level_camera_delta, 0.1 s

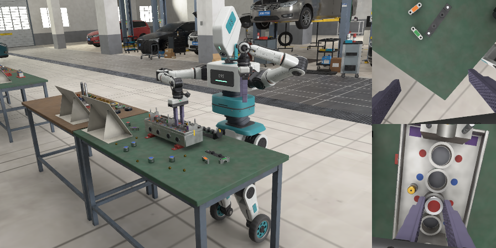R -73 632 2005, 0 100 0, -77 0 -64, 33. L 287 412 1715, 0 100 0, 8 0 100, 128. Base. Camera 763, -1 30 95, 100 5 0

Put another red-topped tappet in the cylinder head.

R500500500500500500512 L500500500 B500500500
